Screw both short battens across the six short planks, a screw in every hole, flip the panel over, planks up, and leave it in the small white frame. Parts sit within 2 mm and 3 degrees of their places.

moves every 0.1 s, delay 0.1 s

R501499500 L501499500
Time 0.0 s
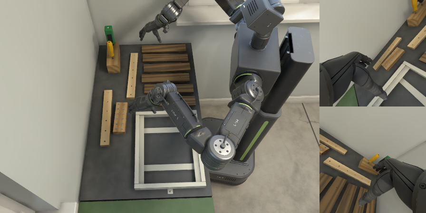C557 R484739507500600500402500519081t513490603i518589604m503590605r489590602l476588586e558687560 L478744403500600500598500481080t513510603i518411604m503410605r489410602l476412586e544703336

B500501503
B499503512
B498506524
B497510537
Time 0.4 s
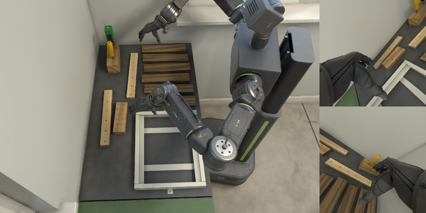C557 R483739502500600500401500516081t513490603i518589604m503590605r489590602l476588586e554687557 L480744398500600500599500484080t513510603i518411604m503410605r489410602l476412586e548703333

R502499498 B497513549
B496515559
L501500499 B495517567
B493519573
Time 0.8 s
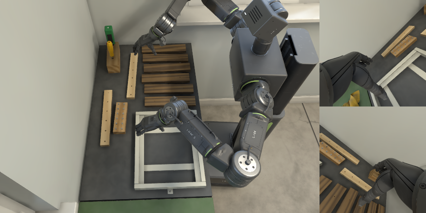C557 R477739479500600500400500502081t513490603i518589604m503590605r489590602l476588586e543687546 L488744375500600500600500498080t513510603i518411604m503410605r489410602l476412586e562703322

B493520578
B493521582
B493521583
B493521581
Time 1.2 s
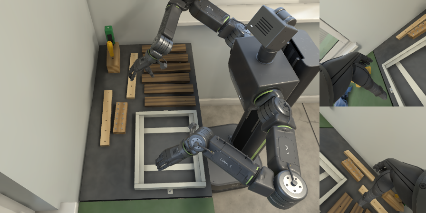C557 R476739440500600500402500480081t513490603i518589604m503590605r489590602l476588586e525687520 L510744341500600500598500520080t513510603i518411604m503410605r489410602l476412586e592703306

B494520578
B494519573
B494517566
B495515557
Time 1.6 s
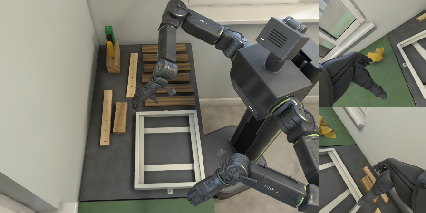C557 R483739402500600500409500459081t513490603i518589604m503590605r489590602l476588586e513687491 L537744313500600500591500541080t513510603i518411604m503410605r489410602l476412586e626703297

B497512547
B498509535
B498506523
B499502511
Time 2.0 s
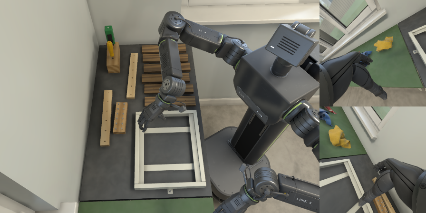C557 R490739381500600500415500448081t513490603i518589604m503590605r489590602l476588586e509687471 L555744300500600500585500552080t513510603i518411604m503410605r489410602l476412586e648703295

hold
hold
hold
hold
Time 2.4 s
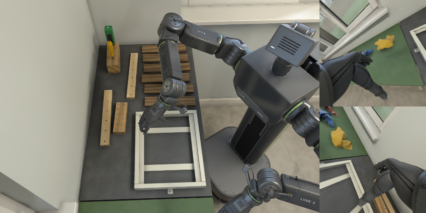C557 R491739380500600500415500447081t513490603i518589604m503590605r489590602l476588586e508687469 L556744300500600500585500553080t513510603i518411604m503410605r489410602l476412586e651703296

hold
hold
hold
hold
R501500501
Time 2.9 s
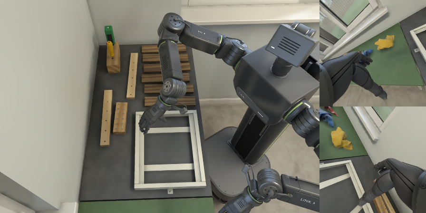C557 R491739380500600500415500447081t513490603i518589604m503590605r489590602l476588586e508687469 L557744300500600500585500553080t513510603i518411604m503410605r489410602l476412586e651703296

R504502501498501496500
R510506500495503490500
R519511500491507481500
R528515499486511471500e496517512
R537516498482516461500e496521517
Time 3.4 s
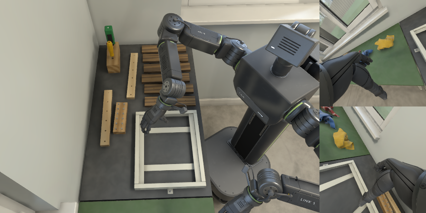C557 R493741380508600496414505449081t513490603i518589604m503590605r489590602l476588586e508688470 L557744300500600500585500553080t513510603i518411604m503410605r489410602l476412586e651703296

R543513497478521451500e497526522
R547506496476527441500e498531527
R546495496475534431500e500536531
R539482497475541422500e503539535
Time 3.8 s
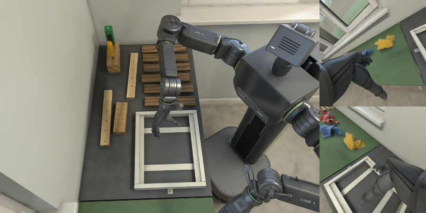C557 R507745378549582471415537462081t513490603i518589604m503590605r489590602l476588586e507696476 L557744300500600500585500553080t513510603i518411604m503410605r489410602l476412586e651703296

R525470499476547414500e508539542
R505461504478553407500
R482458512481557401500
R459462522484559395500
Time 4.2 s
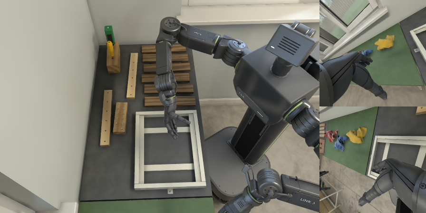C557 R518736375567513427458588477081t513490603i518589604m503590605r489590602l476588586e509707488 L557744300500600500585500553080t513510603i518411604m503410605r489410602l476412586e651703296

R439473535486560391500
R426491549487560389500
R421511562488559388500
R425531574488559389500
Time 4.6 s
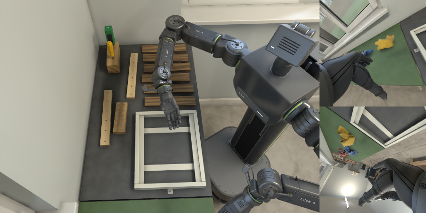C557 R500724383488461409546579460081t513490603i518589604m503590605r489590602l476588586e517716503 L557744300500600500585500553080t513510603i518411604m503410605r489410602l476412586e651703296

R436547584488558392500
R454558589488558397500
R473564591488557403500
R493564588489556410500
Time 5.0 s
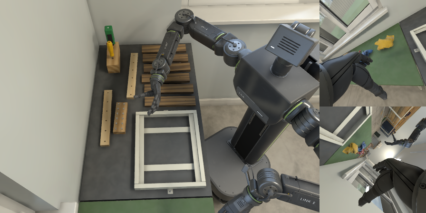C557 R476737407418515444556500417081t513490603i518589604m503590605r489590602l476588586e529717517 L556744300500600500585500553080t513510603i518411604m503410605r489410602l476412586e651703296

R510560582491554418500e535477523 Le500500500
R523552573493550427500e532473519
R532543563494546435500e526472512
R536533552496541445500e523474510
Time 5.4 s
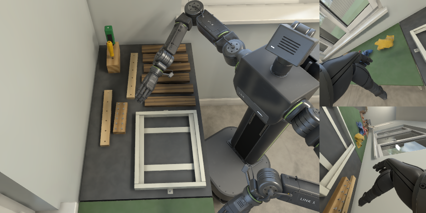C557 R476758434444581483484469406081t513490603i518589604m503590605r489590602l476588586e541711526 L556744300500600500585500553080t513510603i518411604m503410605r489410602l476412586e651703295

R535524542498536453500e519477508
R532516533499530463500e515480504
R526511524500523472500
R519506516500515481500
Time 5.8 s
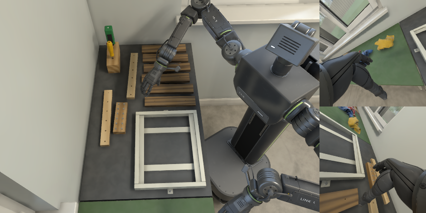C557 R488768449490599493435488425081t513490603i518589604m503590605r489590602l476588586e547703528 L556744300500600500585500553080t513510603i518411604m503410605r489410602l476412586e651703295

R511503509
hold
R502500501500501498500
hold
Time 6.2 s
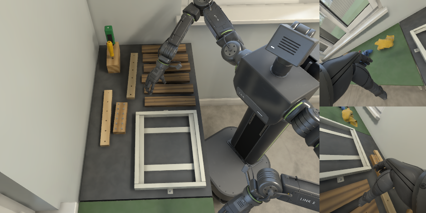C557 R493770453505600493425500434081t513490603i518589604m503590605r489590602l476588586e549701529 L556744300500600500585500553080t513510603i518411604m503410605r489410602l476412586e651704295

R501499500
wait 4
R502499501
hold
hold
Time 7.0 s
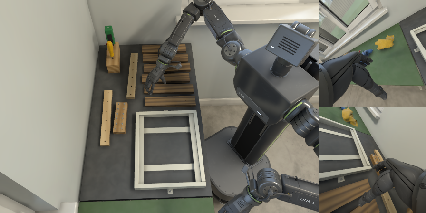C557 R493770454506600493425500434081t513490603i518589604m503590605r489590602l476588586e550701529 L556744300500600500585500553080t513510603i518411604m503410605r489410602l476412586e651704295

hold
hold
R503502500500496500500t500504501i500496501m500496500r500496500l500497502 L507502502500505500500
R506505500500490500500i500495501m500495500r500495500 L515505503500510500500
R509508500500484501500t500504501i500494501m500495500r500495500l500497502 L523509504500516500500
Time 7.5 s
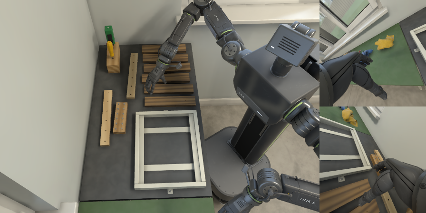C557 R493770454506600493425500434081t513491604i518588605m503589605r489589602l476587586e550701529 L557744300500600500585500552080t513510603i518411604m503410605r489410602l476412586e651704296

R511509500500480501500t500505500i500496500m500495500r500495500l500496502 L529511505500520500500
R513510501500478501500t500507501i500498500m500499500 L532513506500523501500
R513511500500477500500t500519501i500492501m500496500 L533513507500524501500
R513512500500477500500t500504500i500498500m500498500 L533514507500524500500
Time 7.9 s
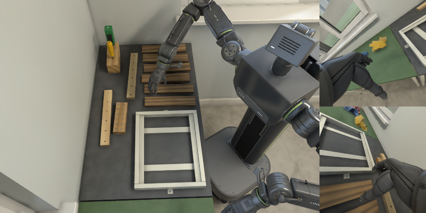C557 R496773454507600495439500421072t513498605i518581605m503583605r490582602l476582589e549701529 L564747301500600500594500535080t513510603i518411604m503410605r489410602l476412586e661709298

R513512500500476500500t500495499i500501499 L533514507500524500500
R513512500500476500500i500504499 L533513506500524500500
R513513501500476500500 L533513506500524500500
R514515501500476500500 L533513506500524500500
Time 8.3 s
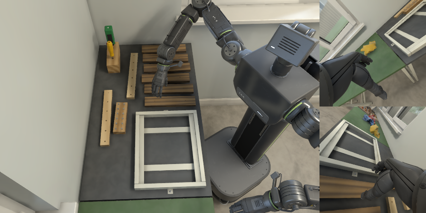C557 R500777454508600497461500408068t513500605i518580605m503581605r490582602l476582589e548703529 L574752303500600500600500510080t513510603i518411604m503410605r489410602l476412586e672715302

R516517501500476500500 L533514507500524500500
R517522501500477500500 L533514507501524500500
R518526501500478500500 L533513507501524500500e521515517
R516528501500483500500 L533513506500524500500
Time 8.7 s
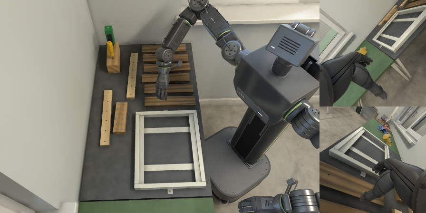C557 R505782454508600499486500401071t513498604i518581605m503581605r490581602l476582589e546706528 L584756305499600500599501484080t513510603i518411604m503410605r489410602l476412586e681719308

R513527500500488500500 L531512506500523500500
R509519501 L526511505500519500500
L520508504500515499500
R503504501
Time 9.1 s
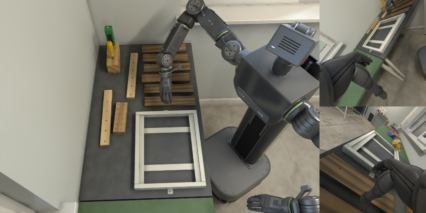C557 R509790454509600500501500400071t513498604i518581605m503581605r490581602l476582589e542709526 L594760307499600500592501460080t513510603i518411604m503410605r489410602l476412586e686723313

L507502501
L503500501500502500500
hold
hold
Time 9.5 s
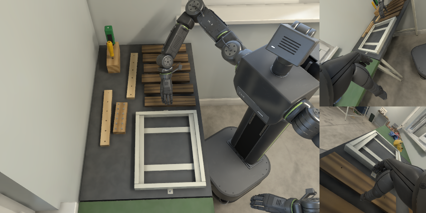C557 R510791454509600500502500400071t513498604i518581605m503581605r490581602l476582589e542710526 L597761308500600500588500453080t513510603i518411604m503410605r489410602l476412586e687724314

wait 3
L501500500
hold
hold
R504509499
R506519498
R507527498
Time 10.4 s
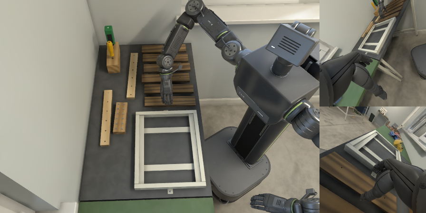C557 R510792454509600500502500400071t513498604i518581605m503581605r490581602l476582589e542710526 L597761308500600500588500453080t513510603i518411604m503410605r489410602l476412586e687724314

R506529499
R504525500
R502519501
hold
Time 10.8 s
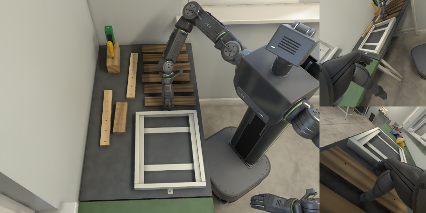C557 R511801453509600500502500400071t513498604i518581605m503581605r490581602l476582589e539713525 L597761308500600500588500453080t513510603i518411604m503410605r489410602l476412586e687724314

hold
hold
hold
hold
R501499500t500506500i500493500m500494501r500495500l501498501
